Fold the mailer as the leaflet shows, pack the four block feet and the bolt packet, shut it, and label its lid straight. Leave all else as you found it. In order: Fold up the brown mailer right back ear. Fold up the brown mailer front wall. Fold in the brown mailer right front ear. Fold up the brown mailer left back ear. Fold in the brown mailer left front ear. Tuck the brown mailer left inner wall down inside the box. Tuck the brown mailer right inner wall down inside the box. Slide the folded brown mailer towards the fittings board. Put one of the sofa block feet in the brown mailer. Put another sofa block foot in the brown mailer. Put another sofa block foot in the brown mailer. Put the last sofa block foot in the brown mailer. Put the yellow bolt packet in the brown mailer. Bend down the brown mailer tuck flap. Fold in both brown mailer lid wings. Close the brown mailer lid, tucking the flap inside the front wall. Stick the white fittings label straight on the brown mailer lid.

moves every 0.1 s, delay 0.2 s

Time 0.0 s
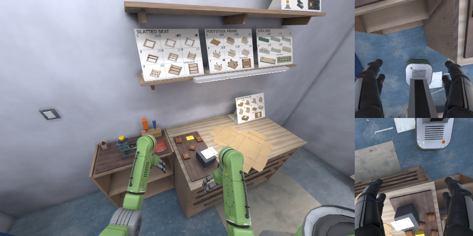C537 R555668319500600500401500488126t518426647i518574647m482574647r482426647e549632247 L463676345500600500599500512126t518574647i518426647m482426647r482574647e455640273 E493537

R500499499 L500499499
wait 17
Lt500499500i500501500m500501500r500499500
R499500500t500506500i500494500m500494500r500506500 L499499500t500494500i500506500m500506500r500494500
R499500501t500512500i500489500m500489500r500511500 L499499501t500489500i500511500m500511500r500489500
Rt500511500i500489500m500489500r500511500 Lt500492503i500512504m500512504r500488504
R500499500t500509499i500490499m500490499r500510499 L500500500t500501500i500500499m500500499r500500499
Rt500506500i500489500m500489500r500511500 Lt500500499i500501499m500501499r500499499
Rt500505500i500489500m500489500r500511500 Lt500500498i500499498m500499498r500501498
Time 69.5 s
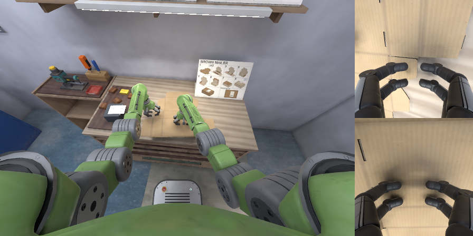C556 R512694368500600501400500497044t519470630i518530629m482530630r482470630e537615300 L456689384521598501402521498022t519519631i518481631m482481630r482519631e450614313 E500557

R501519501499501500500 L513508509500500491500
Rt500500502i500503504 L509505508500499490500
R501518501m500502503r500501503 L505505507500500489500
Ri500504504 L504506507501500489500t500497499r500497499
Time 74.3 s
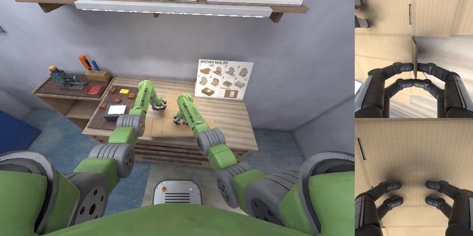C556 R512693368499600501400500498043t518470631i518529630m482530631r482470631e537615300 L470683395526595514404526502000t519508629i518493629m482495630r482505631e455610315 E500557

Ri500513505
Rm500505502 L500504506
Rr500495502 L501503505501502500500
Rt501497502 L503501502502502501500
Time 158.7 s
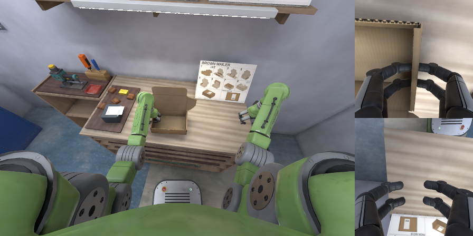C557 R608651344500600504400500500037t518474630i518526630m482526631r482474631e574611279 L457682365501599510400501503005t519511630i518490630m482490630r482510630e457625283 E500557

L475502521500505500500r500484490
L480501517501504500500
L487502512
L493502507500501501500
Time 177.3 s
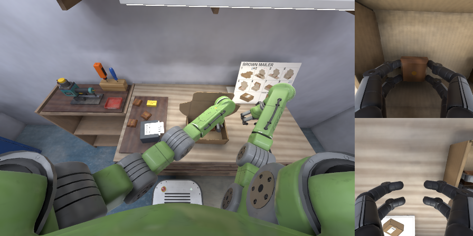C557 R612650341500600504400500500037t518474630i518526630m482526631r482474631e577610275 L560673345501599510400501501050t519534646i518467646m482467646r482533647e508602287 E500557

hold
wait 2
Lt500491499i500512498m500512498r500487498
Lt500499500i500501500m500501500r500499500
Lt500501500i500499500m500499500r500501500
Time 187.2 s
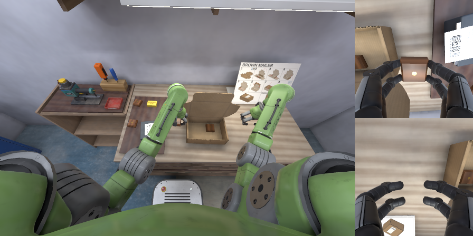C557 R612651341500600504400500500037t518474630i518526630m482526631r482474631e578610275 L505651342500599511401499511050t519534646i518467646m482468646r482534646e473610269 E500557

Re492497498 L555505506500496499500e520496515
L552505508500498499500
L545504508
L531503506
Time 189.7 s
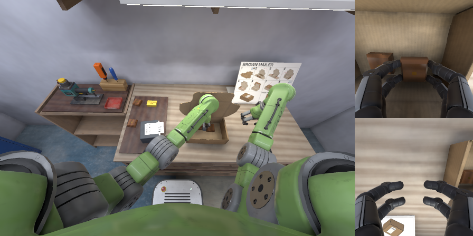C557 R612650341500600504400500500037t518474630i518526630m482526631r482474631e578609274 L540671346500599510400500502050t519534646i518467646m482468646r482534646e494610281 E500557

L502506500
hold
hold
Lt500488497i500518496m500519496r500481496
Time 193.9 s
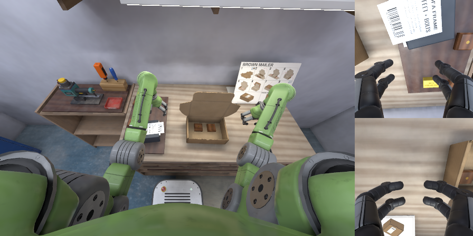C557 R612650341500600504400500500037t518474630i518526630m482526631r482474631e578609275 L468649359502600510401501514088t519552647i518448647m482448647r482552647e464608278 E500557

L461500535501503501500
L462499536501503500500
L462499537502503500500
L462500536502502501500
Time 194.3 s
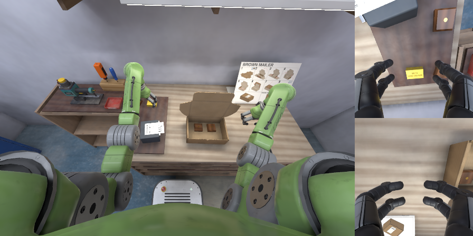C557 R612650341500600504400500500037t518474630i518526630m482526631r482474631e578609274 L451649375503600509402501519088t519552647i518448647m482448647r482552647e458604293 E500557

L461500536502502501500
L464502533502503501500
L475513522
L488524510
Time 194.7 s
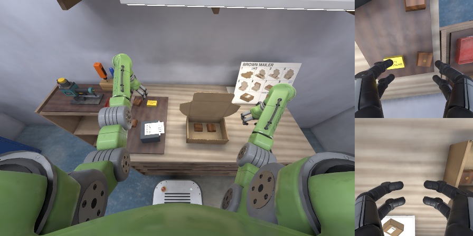C557 R612650340500600504400500500037t518474630i518526630m482526631r482474631e578609274 L433649391503600509403501523088t519552647i518448647m482448647r482552647e450595308 E500557

L497522502501500501500
L500512499
L502505498
hold
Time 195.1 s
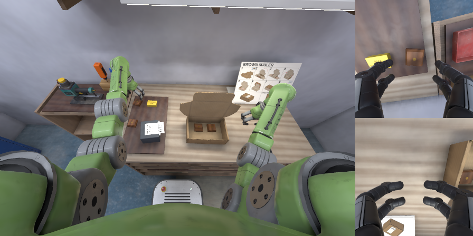C557 R612650340500600504400500500037t518474630i518526630m482526631r482474631e578609274 L428657396503600509403501525088t519552647i518448647m482448647r482552647e446592314 E500557

hold
hold
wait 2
L501498496
hold
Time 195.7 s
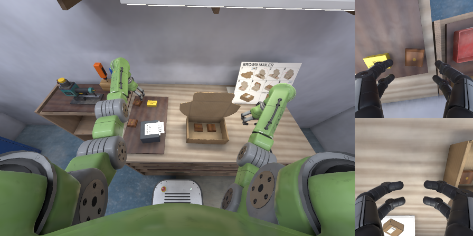C557 R612650340500600504400500500037t518474630i518526630m482526631r482474631e578609274 L428658397502600510403500524088t519552647i518448647m482448647r482552647e446593314 E500557

hold
hold
L501514495500502500500t500494500i500505500m500504500r500496500
L501527494500504500500t500493500m500505500r500495500
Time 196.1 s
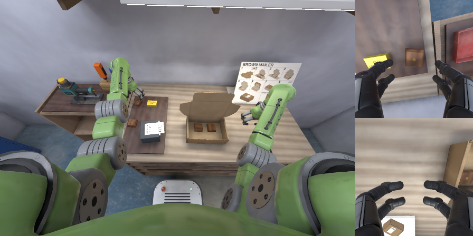C557 R612650340500600504400500500037t518474630i518526630m482526631r482474631e578609274 L427657396502599510403500524088t519552647i518448647m482448647r482552647e446593314 E500557

L502528495i500505500m500505500r500495500
L502521496t500498500i500505500m500505500r500495500
L502515496i500505500m500505500r500495500
L502511496i500505500m500505500r500495500
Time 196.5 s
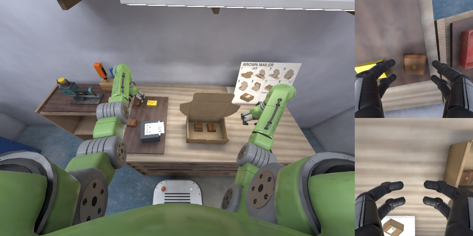C557 R612650340500600504400500500037t518474630i518526630m482526631r482474631e578609274 L427667396503600509404500528076t519545647i518453647m482453647r482547647e445596314 E500557

L502506496t500498500i500505500m500505500r500495500
L502504496t500496500i500505500m500505500r500495500
Lt500495500i500505500m500505500r500495500
Lt500495500i500505500m500505500r500495500
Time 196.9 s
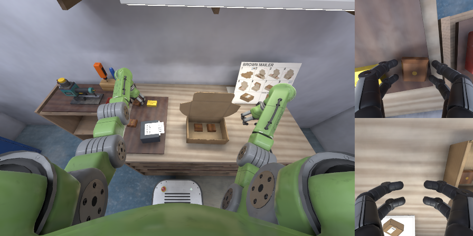C557 R612650340500600504400500500037t518474630i518526630m482526631r482474631e578609274 L427672395503600509404500528069t519544647i518459647m482459647r482541647e445597314 E500557

Lt500495500i500505500m500505500r500495500
Lt500495500i500505500m500505500r500495500
Lt500495500i500505500m500505500r500495500
Lt500495500i500505500m500505500r500499500
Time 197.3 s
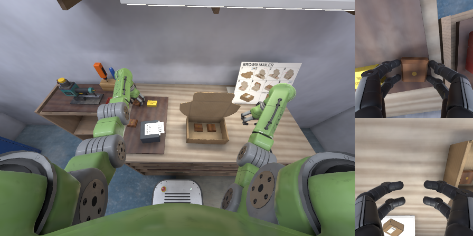C557 R612650340500600504400500500037t518474630i518526630m482526631r482474631e578609274 L427672396503600509404500528057t519538647i518465647m482464647r482536647e445598314 E500557

Lt500499500i500501500m500501500r500499500
Lt500494499i500510498m500510498r500489498
Lt500487497i500519495m500519495r500479495
Lt500483496i500525493m500525493r500474493
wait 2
L501491497
Re491497498 L501481498501501500500e490497500
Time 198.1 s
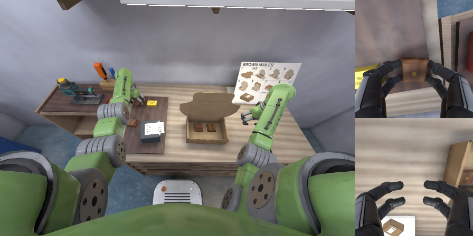C557 R612650340500600504400500500037t518474630i518526630m482526631r482474631e578609274 L427672395503600509404500528050t519534646i518468646m482467646r482534646e445598314 E500557

L502467498e490494498
L502457496500500500500e491489502
L505453495
L511460490500499500500
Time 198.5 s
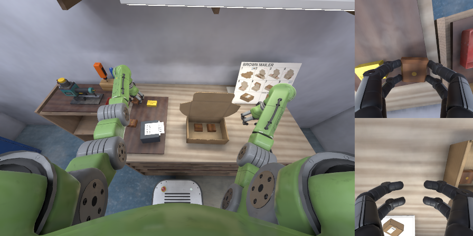C557 R612650340500600504400500500037t518474630i518526630m482526631r482474631e578609274 L427665396503599510404500528050t519534646i518468646m482467646r482534646e445598313 E500557

L523476479499498500500
L535492468499497500500
L541500462499497500500
L542501461499497500500
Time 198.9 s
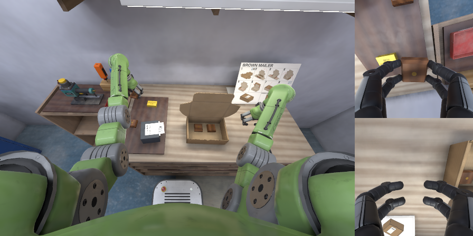C557 R612651340500600504400500500037t518474630i518526630m482526631r482474631e578609274 L432649391503599511404499527050t519534646i518468646m482467646r482534646e448598309 E500557

L541501462499496499500
L541502463498496499500
L542502464498497500500
L542501463498497500500
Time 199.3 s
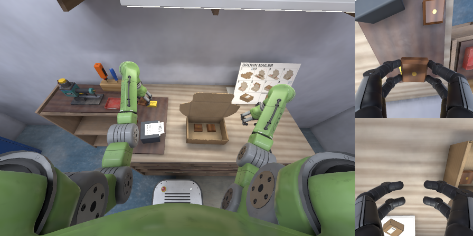C557 R612651341500600504400500500037t518474630i518526630m482526631r482474631e578609274 L449649376502599512402499521050t519534646i518468646m482467646r482534646e457608294 E500557

L542501463498497499500
L542502463499497499500
L541502463499496500500
L541502464498496500500
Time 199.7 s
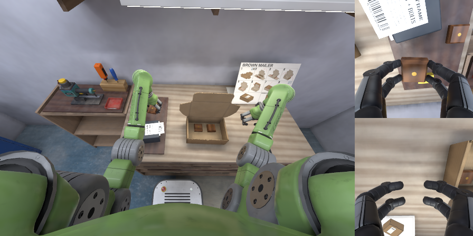C557 R612651341500600504400500500037t518474630i518526630m482526631r482474631e578609274 L466649360502599512401500516050t519534646i518468646m482467646r482534646e463611280 E500557

L544503468498497500500
L547504473499497499500
L550505477499497499500
L551505479499497500500
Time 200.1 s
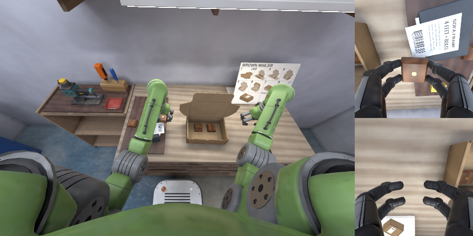C557 R612651341500600504400500500037t518474630i518526630m482526631r482474631e578609275 L484649345500599512401499511050t519534646i518468646m482467646r482534646e467612268 E500557

L552505480499496500500
L551506482499496499500
L552505485
L553504489500499499500e513500504
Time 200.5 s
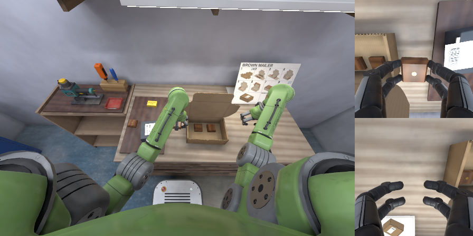C557 R612651341500600504400500500037t518474630i518526630m482526631r482474631e578609275 L506651335500599511400499506050t519534646i518468646m482467646r482534646e473611265 E500557

L554504493500499499500e517499508
L554504497e519497510
L555503499
L555503499
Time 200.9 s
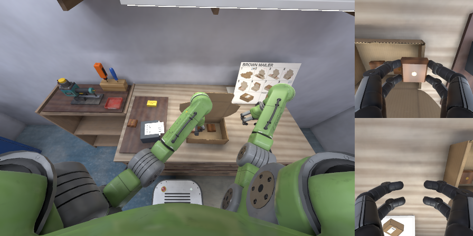C557 R612650341500600504400500500037t518474630i518526630m482526631r482474631e578609275 L528652330500599511400499503050t519534646i518468646m482467646r482534646e483608268 E500557

L552503499
L546503499
L531503500
L517503500
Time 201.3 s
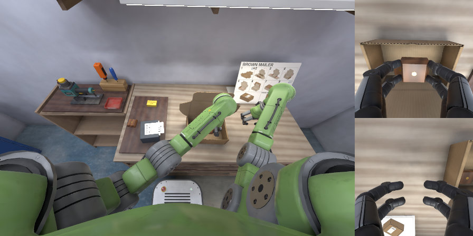C557 R612650341500600504400500500037t518474630i518526630m482526631r482474631e577609274 L551652330500599510400499503050t519534646i518468646m482467646r482534646e498603274 E500557

L508502501
hold
hold
hold
